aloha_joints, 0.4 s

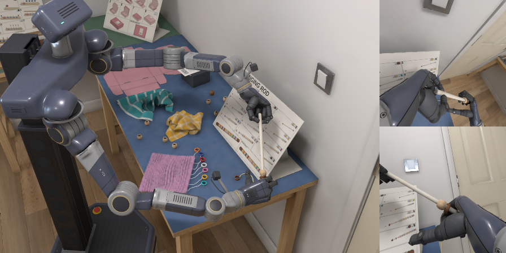R joints 25 44 -33 42 128 -36 -61, 740 -168 904, 48 78 -40, 80 -20 57, 38, tips 60 -13 115, 21 36 92, 5 45 100, -8 37 57, -14 24 70. L joints 10 86 -68 48 78 -58 79, 710 -43 1053, 0 -81 -58, -87 -29 40, 1, tips 18 -34 106, 19 -56 108, 7 -45 63, -10 -42 56, -22 -41 52. Torso joints 543. Base. Camera 560 -1169 1953, -7 77 -63, 100 7 -2
[0.176, 1.500, -1.183, 0.831, 1.359, -1.021, 1.373, 0.02, 0.018, -0.034, 0.106, 0.019, -0.056, 0.108, 0.007, -0.045, 0.063, -0.010, -0.042, 0.056, -0.022, -0.041, 0.052, 0.443, 0.773, -0.581, 0.731, 2.230, -0.620, -1.068, 0.40, 0.060, -0.013, 0.115, 0.021, 0.036, 0.092, 0.005, 0.045, 0.100, -0.008, 0.037, 0.057, -0.014, 0.024, 0.070, 0.543, 0.000, 0.000, 0.000]

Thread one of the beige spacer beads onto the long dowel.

[0.175, 1.500, -1.183, 0.830, 1.360, -1.021, 1.372, 0.00, 0.018, -0.038, 0.104, 0.020, -0.051, 0.105, 0.007, -0.045, 0.063, -0.010, -0.042, 0.056, -0.021, -0.041, 0.052, 0.443, 0.774, -0.582, 0.732, 2.229, -0.618, -1.065, 0.40, 0.060, -0.013, 0.116, 0.021, 0.036, 0.098, 0.005, 0.046, 0.107, -0.010, 0.038, 0.058, -0.012, 0.024, 0.069, 0.543, 0.000, 0.000, 0.000]
